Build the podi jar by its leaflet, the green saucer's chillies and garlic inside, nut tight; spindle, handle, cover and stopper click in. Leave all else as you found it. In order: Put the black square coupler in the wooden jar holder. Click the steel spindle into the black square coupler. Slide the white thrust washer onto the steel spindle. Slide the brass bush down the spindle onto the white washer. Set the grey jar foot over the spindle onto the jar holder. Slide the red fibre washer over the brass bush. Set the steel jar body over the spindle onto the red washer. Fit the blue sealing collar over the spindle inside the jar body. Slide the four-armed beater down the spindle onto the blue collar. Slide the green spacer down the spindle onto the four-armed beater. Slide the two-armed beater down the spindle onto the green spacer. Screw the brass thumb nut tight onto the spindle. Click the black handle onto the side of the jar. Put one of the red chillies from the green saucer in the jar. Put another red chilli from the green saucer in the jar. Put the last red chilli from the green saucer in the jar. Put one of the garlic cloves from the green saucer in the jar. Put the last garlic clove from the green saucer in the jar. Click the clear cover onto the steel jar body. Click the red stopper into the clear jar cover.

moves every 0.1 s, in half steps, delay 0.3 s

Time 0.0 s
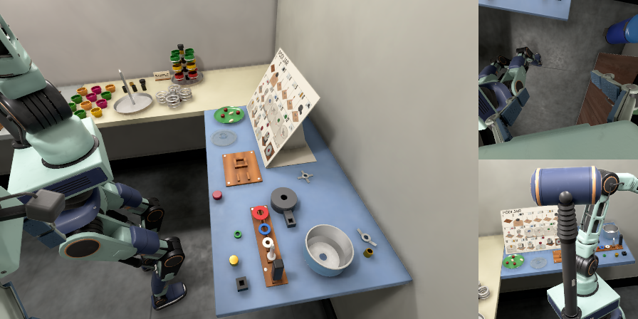C545 R429588278500600500552500415138e395483351

hold
B501498497
B505493490
B510487480
B515481471
B518475463
B521470456
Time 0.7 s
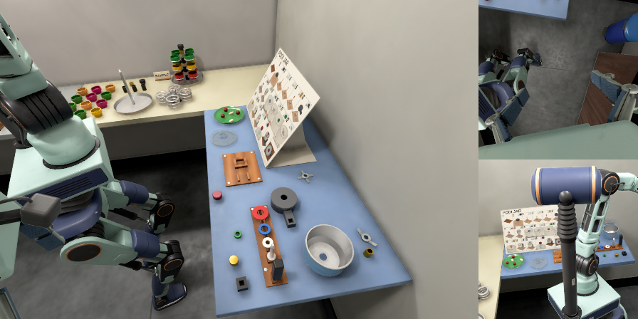C545 R429588275500600500549500413138e398483349

B523467451
B524466449
B525465448
B525465448
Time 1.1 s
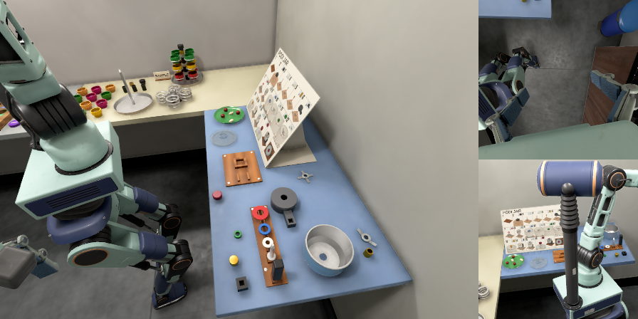C545 R431588261500600500538500407138e409483338

B523468452
B520472458
B517475463
B513481471
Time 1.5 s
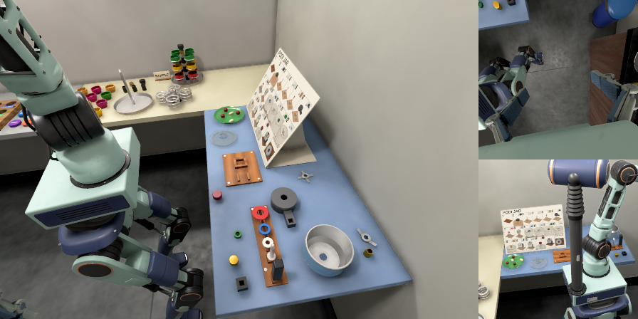C545 R430589244500600500523500403138e421483324

B510487480
B505494490
hold
hold
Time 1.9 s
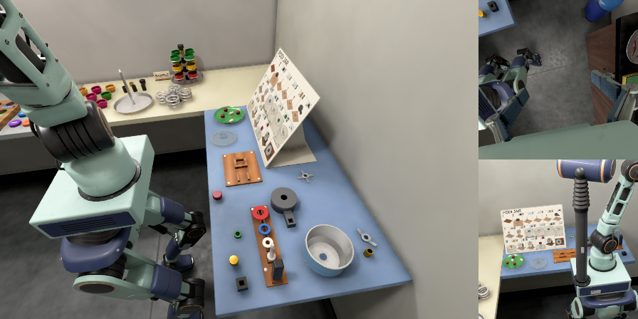C545 R428589234500600501514501401138e426483315

hold
hold
hold
hold
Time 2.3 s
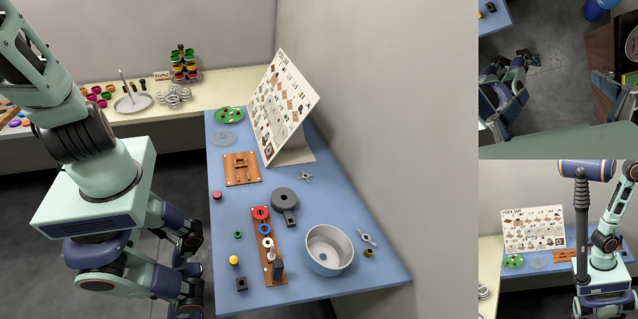C545 R428588234500600500513500401138e426483315

R507504506500498500500
R515510514500494500460
R526520526500484500460
R538528537500474500460
R547532543500470500460
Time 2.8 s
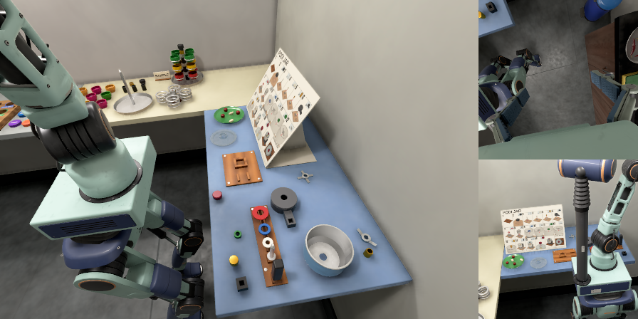C545 R429589235500600500514500401138e426483315

R550534546500468500460
R552536547500464500460
R552536547500464500460
R551538549500464500469
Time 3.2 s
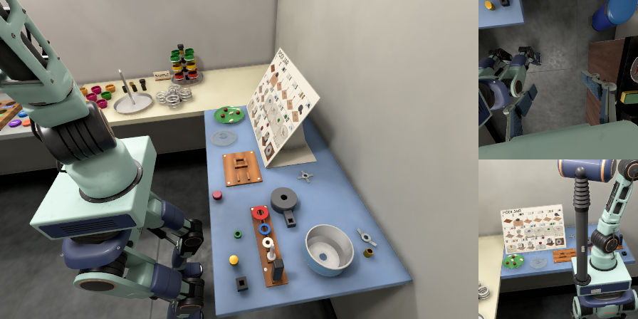C545 R439596245500600500537500407092e427482319

R551538549501464498500
R551536549501466498500
R551536549500466500500
R551538549500464500500
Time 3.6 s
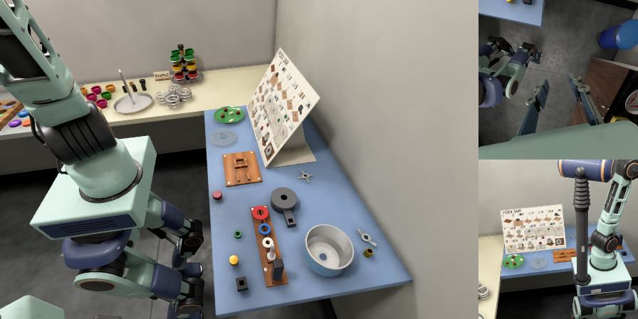C545 R450605255500600500561500421046e428482322

R550536546500464500500
R549536548501464498500
R551536549501464498500
R553536549500464500500
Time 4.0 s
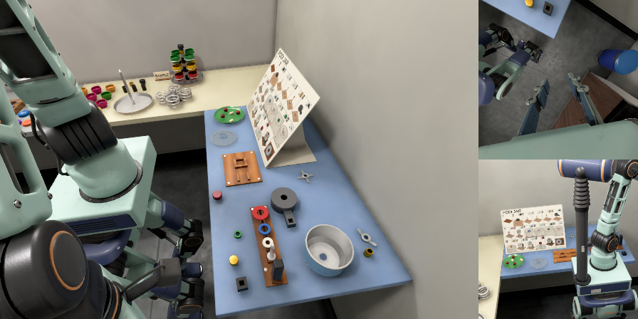C545 R460612264500600500578500437046e431482322

R551536549500466500500
R551536549501466498500
R551538549502464499500
R552536547500464500500
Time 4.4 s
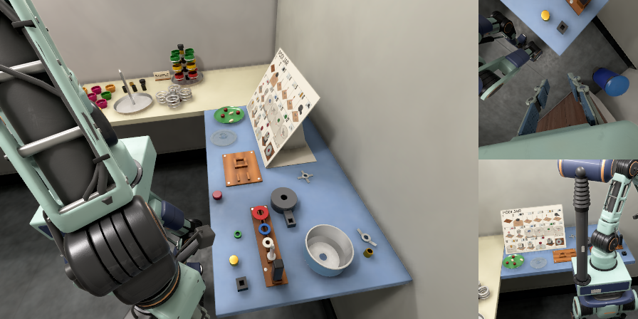C545 R473621276499600499593500464046e437484321

R552536547500466500500
R549538548501466498500
R548540546501464498500
R543542540500468500500
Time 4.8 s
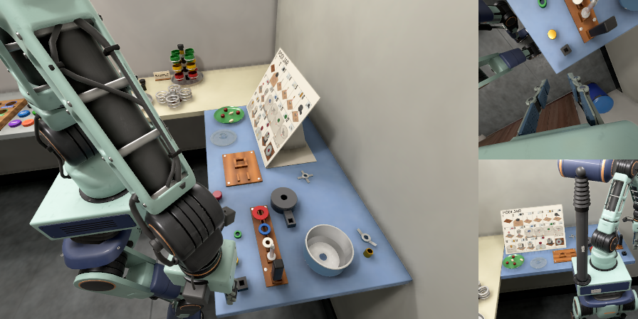C545 R483628286499600500599501487046e444486319

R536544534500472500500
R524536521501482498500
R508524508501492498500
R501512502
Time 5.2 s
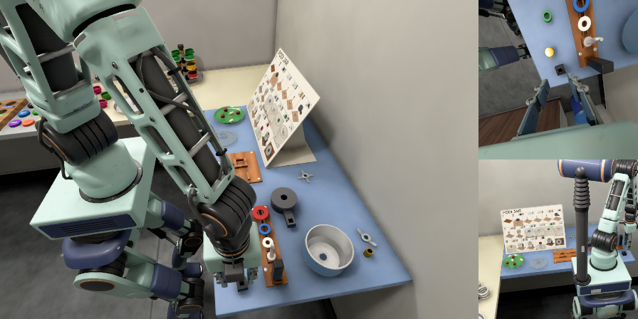C545 R494639296499600500599501515046e456492317

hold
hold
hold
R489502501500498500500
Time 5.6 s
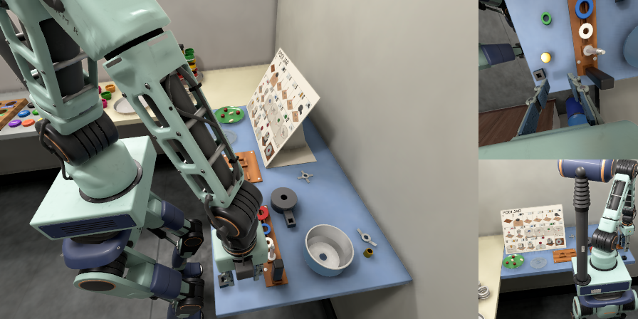C545 R495642297500600500598500519046e458494316

R474502504500496500500
R457504505500494500500
R446504509500492500500
R454504509500494500500
R468504504500496500500
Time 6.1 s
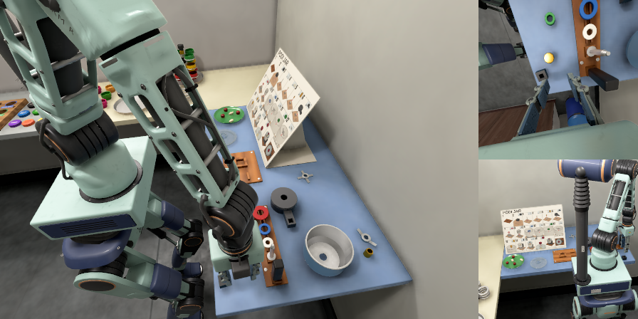C545 R492642298500600500598500520046e457493316

R485502502
hold
hold
hold
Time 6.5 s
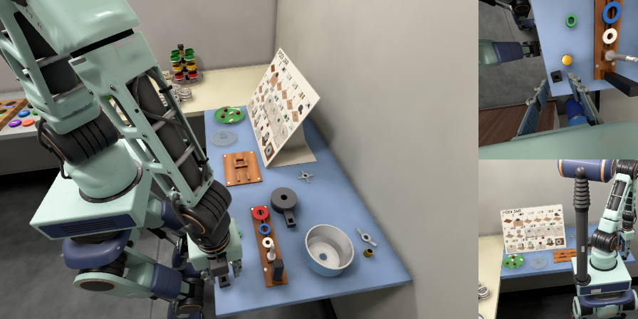C545 R483643299500600500597500524046e453492315

R500508500
R500518500
R500528500
R500532500
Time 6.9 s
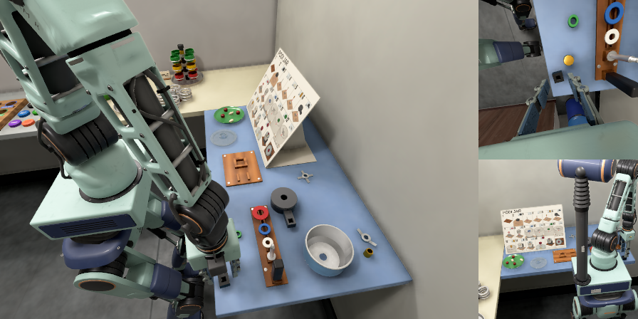C545 R482643299500600500597500525046e454492315

R501526498
R501516498
hold
hold
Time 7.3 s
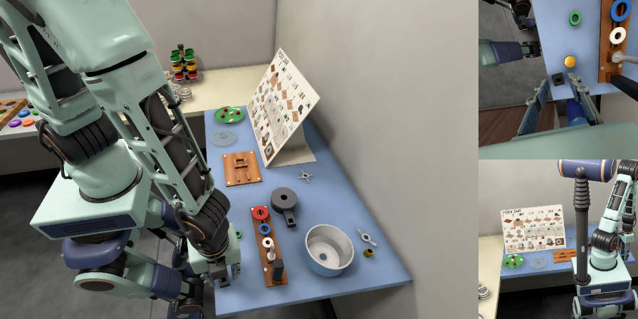C545 R482649299500600500597500524046e459496312

R500500500500498500473
hold
hold
hold
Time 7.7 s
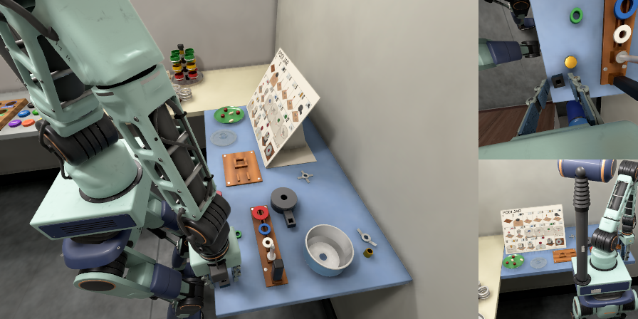C545 R482651299500600500597500525046e460497311

hold
hold
hold
hold
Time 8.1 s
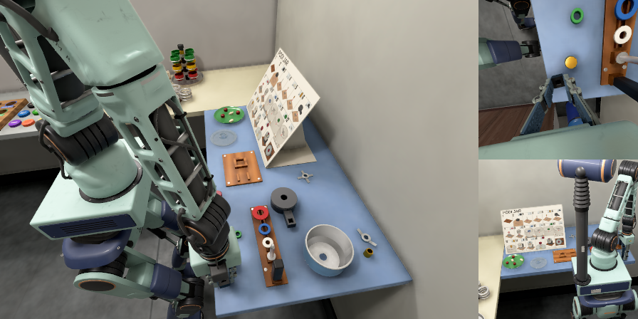C545 R482651299500600500597500525025e460497311

R500490500
R500476500
R499456502
R499440504
R502438523502502501500
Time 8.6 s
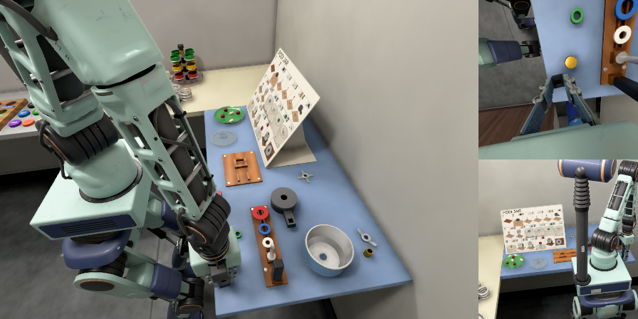C545 R482649299500600500597500525025e457495312

R506446547
R509464575499502502500
R510482594500504500500
R512496603
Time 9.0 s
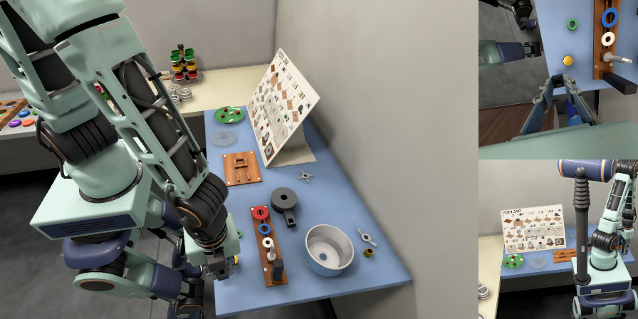C545 R483637303500600500597500524025e447487321

R512504603502504501500
R512506603
R512508604502504501500
R512508604e518504550
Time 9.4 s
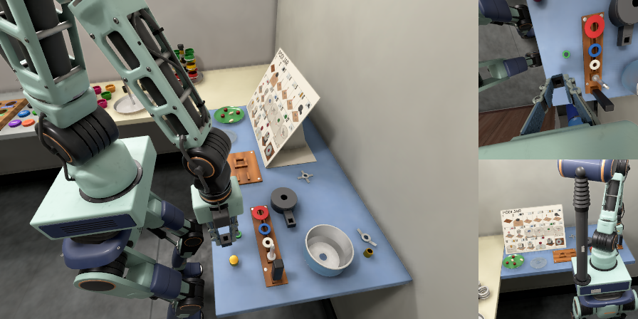C545 R485633323500600499597500522025e447484333

R512508603502502499500
R512506603502504499500
R512506604
R512506604502502501500
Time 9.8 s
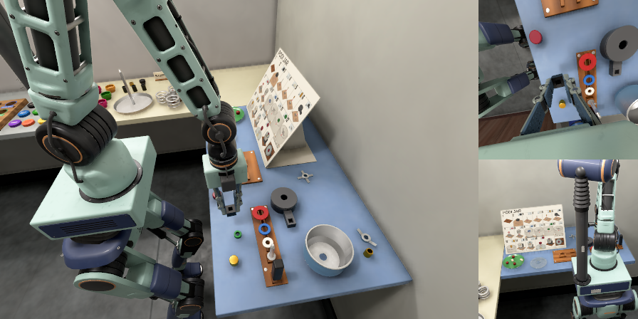C545 R488635346500600499598501520025e451485344

R510506602502504501500
R510506602
R512508604502502501500
R513508601502502501500
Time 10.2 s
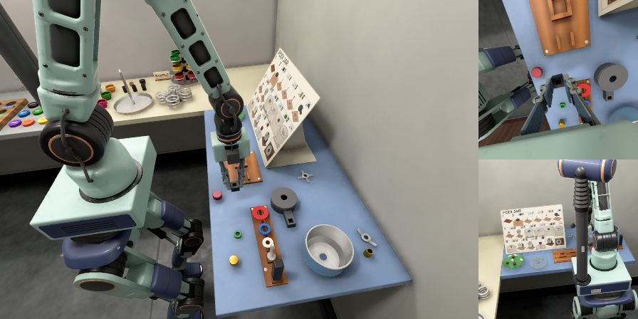C545 R490636368500600499598500518025e454488355

R511510598502504499500
R508516587
R507522568
R506522541502502501500
